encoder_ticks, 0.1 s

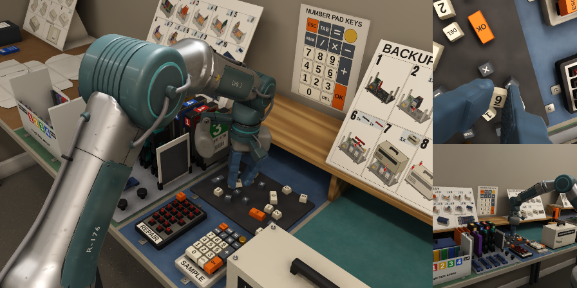R joints -19 37 84 6 64 -42, 589 224 64, -10 7 -99, -85 51 12, 14. Torso joints 41. Base. Camera 72 -344 699, 52 64 -57, 78 -63 0
1826,2464,3003,2120,2773,1566,14,41,0,0,2048

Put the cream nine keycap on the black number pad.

1800,2445,3038,2092,2787,1321,8,41,0,0,2048
